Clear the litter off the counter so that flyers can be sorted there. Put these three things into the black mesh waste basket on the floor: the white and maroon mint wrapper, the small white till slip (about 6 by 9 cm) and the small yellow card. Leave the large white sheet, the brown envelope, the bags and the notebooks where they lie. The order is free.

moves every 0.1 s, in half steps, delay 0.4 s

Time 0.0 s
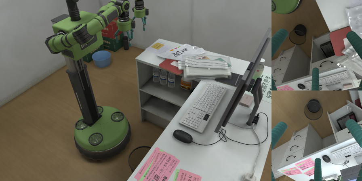C541 R475659549500600500559500581102e424619505 L499673629500600500559500581102e469629691

hold
R500504500 L500504500
R500516500e500516500 L500516500e500516500
R500532500e500532500 L500532500e500532500
R500552500e500550500 L500550500e500550500
R500566500e500560498 L500564500e500560502
R500568500e500564498 L500568500e500562502
R500566500e500564498 L500568500e500562502
R500562500e500562498 L500564500e500560500
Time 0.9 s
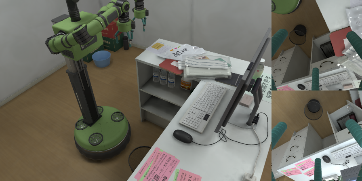C541 R475662549500600500559500581102e424623505 L499676629500600500559500581102e469633691

R500558500e500558500 L500558500e500558500
R500556500e500558500 L500556500e500556500
R500554500e500556502 L500554500e500556500
R500556500e500558500 L500558500e500558500
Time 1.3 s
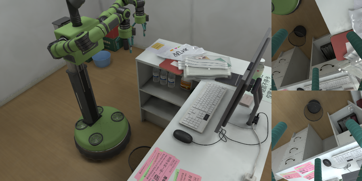C541 R475672549500600500559500581102e424633505 L499687629500600500559500581102e469643691

R500554500e500554502 L500554500e500556500
R500544500e499550504 L500544500e500552498
Le500534498
hold
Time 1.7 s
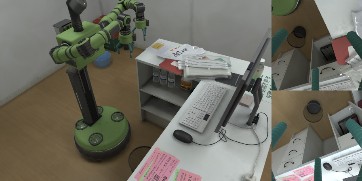C541 R475682549500600500559500581102e424642505 L499696629500600500559500581102e469652691

hold
hold
hold
hold
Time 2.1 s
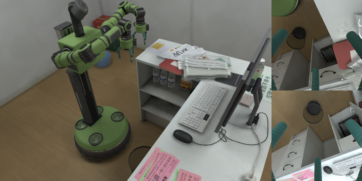C541 R476688549500600500559500581102e424649506 L499702629500600500559500581102e469658691

hold
R485506481500506500500 L493498517500510498500
R467508459500510500500 L484494540501520496500
R442514426500518500500 L472490572501534494500
R424516405500524500500 L462490597499542492500
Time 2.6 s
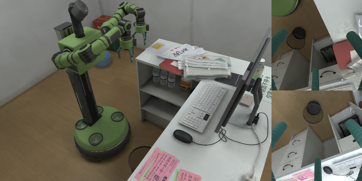C541 R475688549500600500559500581102e424649505 L499702629500600500559500581102e469658691

R413520390500528500500 L458494618500548490500
R407520387500530500500 L462498629500548490500
R407522385500530500500e388520412 L478506628500550490500
R409522386500530502500 L496512619500550490500
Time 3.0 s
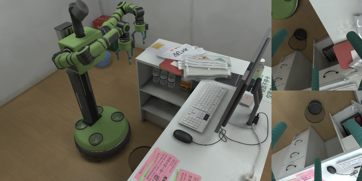C541 R470690543500600500564500577102e417650496 L497702635502600500568498573102e458656696

R410522384500530502500 L520516601502552490500
R409522386500530502500 L535516584502552490500
R410522384500530502500 L551516566504552491500
R410522384500530502500 L561516556504550491500
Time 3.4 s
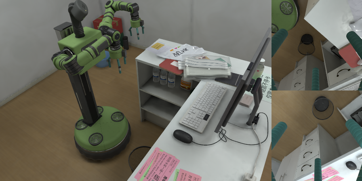C541 R456693525501600500575499566102e400654481 L492701655508600498585495553102e434658702

R410522384500530502500e375532473 L567516545504550491500
R409522386500530502500 L570518539504550491500
R409522386500530502500 L573520532504552491500
R409520386500530500500 L576520530504552489500
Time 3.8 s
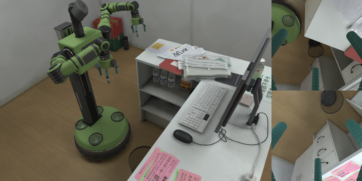C541 R442696506501600500585499552102e380659472 L497704668512599495596490527102e431664704

R409522386500530500500 L577522524502552488500
R409522386498530502500 L579526523502550488500
R409522386498530502500 L580530521502550490500
R409520386498530502500 L580534521504550491500
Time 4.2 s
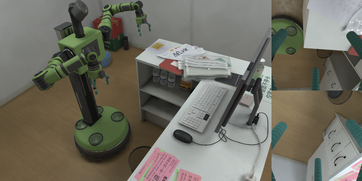C541 R427700488500600500593499538102e361665470 L508707675515599492599485500102e437667704

R410522384500530500500 L580540519504552491500
R409522386500530500500 L580546517504552491500
R413520390500528502500 L579554515504550491500
R421518402498526502500 L575560512502544490500
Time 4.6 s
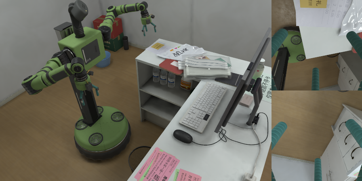C541 R413703470500600500598500522102e346671472 L520711678518598488594480472102e445670703

R436514419498520502500 L561560509501536492500
R452512438498516500500 L548552507501528494500
R470506462 L528534505
R485504481 L514518503
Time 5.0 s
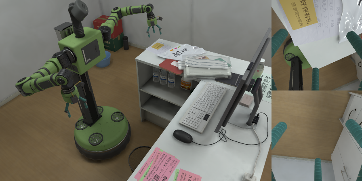C541 R399706452500600501600500506102e337675474 L533718681518597485582476447102e455672701

hold
hold
hold
hold
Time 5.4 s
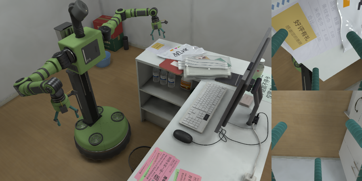C541 R391708442500600500600500497102e334676475 L540726682519597482572474435102e460674699

hold
L491514496500502498460
L481530490502502498460
L468554484502502498460
L461570481502502498460
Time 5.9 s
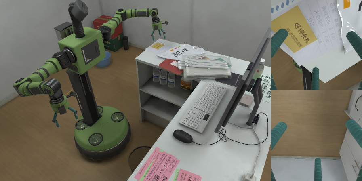C541 R391708442500600500600500497102e334676476 L540726682519597482572474435102e460674699

L462586483502502498460
L468590486500502498464
L481578492e495512503
L491558496500500500500
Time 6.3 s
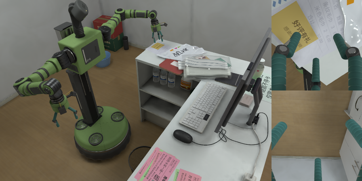C541 R391708442500600500600500497102e334676476 L537733680520597483571474434049e457674700

L498534500
L500516500500500500514
L506510503
L511508504500500502533
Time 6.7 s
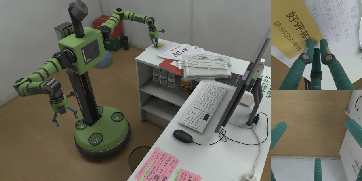C541 R391708442500600500600500497102e334675476 L533746679520597484570474434013e454675701

L519508508
L523508508500500502521
L529508509
L529508507500500500525
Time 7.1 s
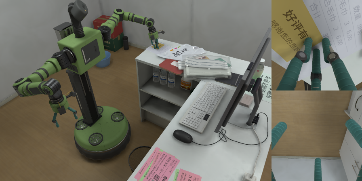C541 R390708442501600500600499497102e334675476 L533746678521596484570473434041e455675701

L531508508
L531510508500500500524
L531512508
L531512506
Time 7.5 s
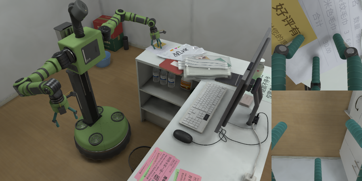C541 R391708442500600500600500497102e334676476 L537747680520597484570474434074e458676700

L524510504
hold
hold
hold
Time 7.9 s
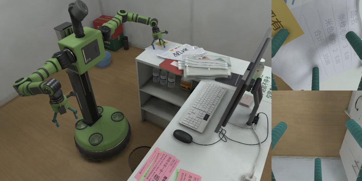C541 R391708442500600500600500497102e334675476 L542748681520597483570474434101e463677698

hold
L504494503
L507480507502500498485
L527470529500502498500
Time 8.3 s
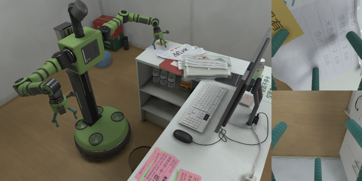C541 R391708442501600500600499497102e334675476 L543748681519597483571474434101e464677697

L547464553500504500500
L563472575498506500500
L569486580498506502500
L557506567
L542520546498504502500
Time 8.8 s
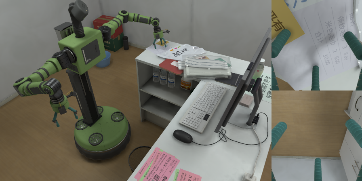C541 R391708442500600500600500497102e334675476 L545745683520597484570475433086e466678696

L522528526500502500500
L510532514
L503532507
L502530502
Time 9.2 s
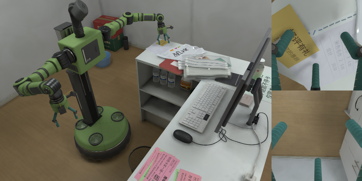C541 R391708442500600500600500497102e334675476 L555743695518597481568474432086e478681688

L500526500
L500526500500500502493
L500524502
L496522501498500502483
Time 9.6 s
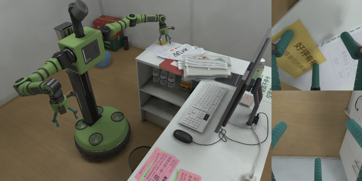C541 R391708442501600500600499497102e334675476 L557747697518596481568474431087e481682685

L494524499
L494526499498500500487
L492524499
L492526497498502500489
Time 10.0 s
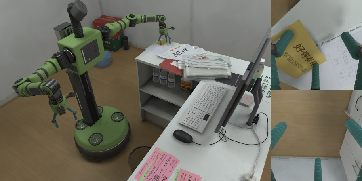C541 R390709441501600500600499497102e334675476 L556747697518597482568474431082e481682685

L492522497
L494518497498502500490
L492512497
L494506497500500502492
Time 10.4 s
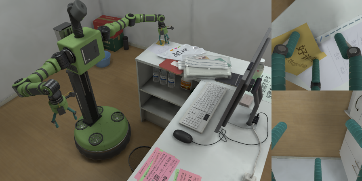C541 R390709441501600500600499497102e334675476 L554746697518597482568474432065e479681688

L492500499
R504498501 L492494497500500500492
L491488496
L491482496498500500492
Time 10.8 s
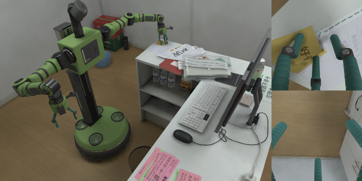C541 R390708442501600500600499497102e334676476 L553746696518597481568474431050e476680690

L492480499
L496476501498500500490
L495470503
L495464503500500500490
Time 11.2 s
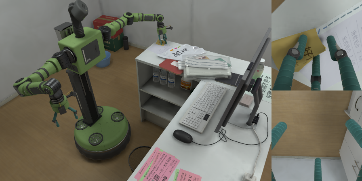C541 R391708442500600500600500497102e334675475 L552744696518597482568475431037e474679691

L493460505500500500490
L495456507500500500492
L495456507500500500492
L497454506500500500494
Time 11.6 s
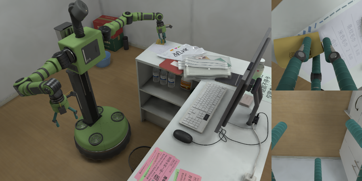C541 R391708442500600500600500497102e334675475 L551740696518597481568474431022e472678692

L497460504500498500495
L498466500
L498480500
hold
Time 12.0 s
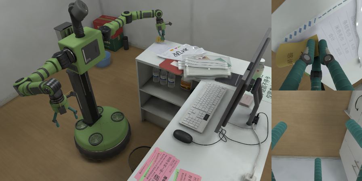C541 R391708442500600500600500497102e334675475 L550734697518597481568474431008e471678693

L500498500
hold
hold
hold
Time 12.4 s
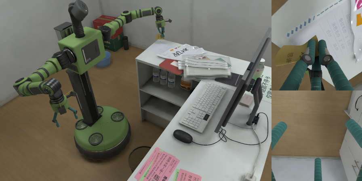C541 R391708442500600500600500497102e334675475 L549728697518597481568474432007e471677693

L490490476496506499500
L481480448492512499500
L468468411486518497500e461500523
L460460385483522495500
L453460367479526494500
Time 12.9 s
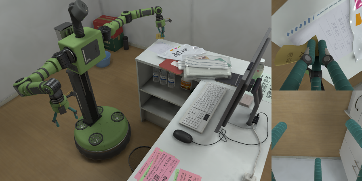C541 R391708442500600500600500497102e334675476 L549728697518597481568474431007e471677693

L453464361479526494500
L453472359479526494500
L453478357481524494500
L454486353481524494500
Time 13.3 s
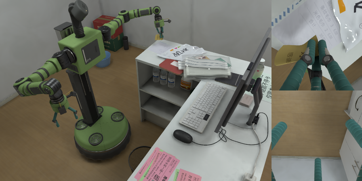C541 R391708442500600500600500497102e334676475 L544723681518594472559467427007e464677697

L454494353483522495500
L456502354483522493500
L458508354485520491500e511508496
L460516354485518491500e518510493
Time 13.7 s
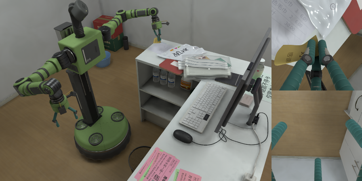C541 R391708442500600500600500497102e334676475 L537719659517590460548457423007e460677699

L462524355487518492500
L463532357488516490500
L465538357490514490500
L467546360490512490500
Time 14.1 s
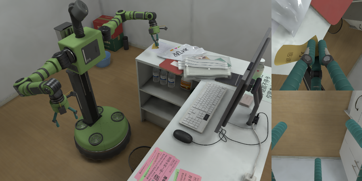C541 R391708442500600500600500497102e334676475 L530719636515586451537449422007e461677699

L469550362492512490500
L470556364492510488500
L470562366494510489500
L471566369494508489500
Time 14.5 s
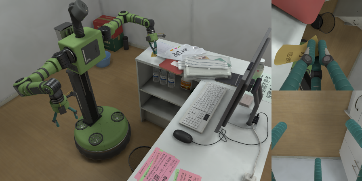C541 R391708442500600500600500497102e334675476 L524725613516582445528443423007e468678695

L473570371496508489500
L475574373496506487500
L476578376496506487500
L476582376496504487500e571544401
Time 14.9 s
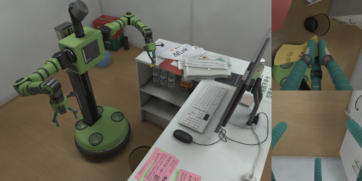C541 R391708442500600500600500497102e334675476 L520734592517579442520439423007e479681687

L478582378496504487500e563554390
L478584378499502486500e556558384
L479586380499502486500e542572382
L479588380499502486500
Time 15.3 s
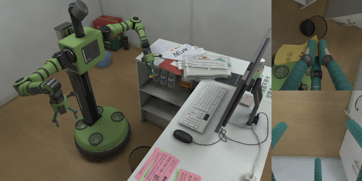C541 R391708442500600500600500497102e334675476 L516746572520577440514437424007e491687674

L479588382499504486500
L478584380499504484500
L476582380499506484500
L472580377499506484500
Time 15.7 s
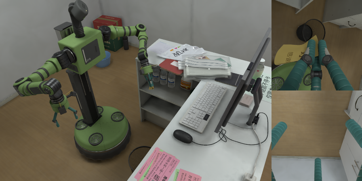C541 R391708442500600500600500497102e334675476 L512759553524575438508435424007e499697655

L470578376499508484500
L466574376499512484500
L462570375499514482500
L458568374497518481500
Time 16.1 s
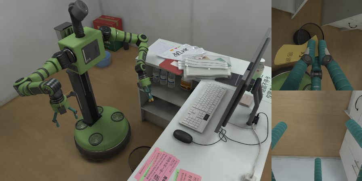C541 R391708442500600500600500497102e334675476 L508772534528572437500434425007e499710636

L454568376497520481500
L451570379495522481500
L450574385495524481500
L452580398495524483500
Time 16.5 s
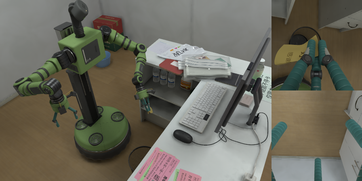C541 R391708442500600500600500497102e334675476 L501783514529569434489434426007e493719616

L457584415497522485500
L465578437498518487500
L475566457499514492500
L486544477499508494500
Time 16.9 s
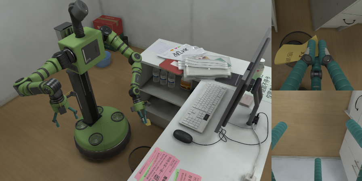C541 R391708442500600500600500497102e334675476 L493795494526565428473434430007e480726598

hold
hold
hold
hold
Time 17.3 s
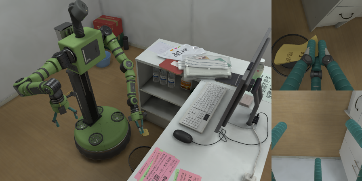C541 R391708442500600500600500497102e334675475 L488806485523562425463434434007e464729584

hold
R500502500 L500502500
R500508500e500504500 L500508500e500506498
R500518500e500514500 L500518500e502516498
R500532500e500528500 L502532500e504530499
